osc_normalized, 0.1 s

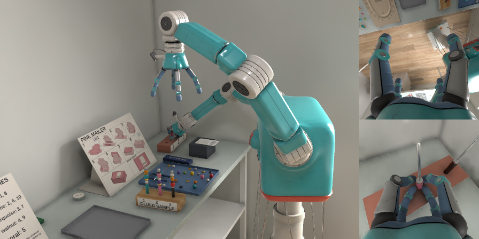R 595 -689 892, 57 -56 -60, -80 -21 -56, 20, tips 0 -16 122, 15 0 123, 0 18 123, -18 0 123. L 401 289 1399, 1 0 -100, 25 -97 1, 126, tips 0 73 123, 73 0 123, 0 -73 123, -73 0 123. Base. Camera 203 1512 1713, 15 -94 -31, -99 -14 -4

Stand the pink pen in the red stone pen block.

[-0.038, 0.036, 0.043, 0.000, 0.000, 0.000, 0.67, 0.000, 0.006, 0.003, -0.014, 0.000, 0.003, 0.000, -0.008, 0.001, 0.011, 0.000, 0.003, 0.000, 0.000, 0.000, 0.000, 0.000, 0.000, -1.00, 0.000, 0.000, 0.000, 0.000, 0.000, 0.000, 0.000, 0.000, 0.000, 0.000, 0.000, 0.000, 0.000, 0.000, 0.000]
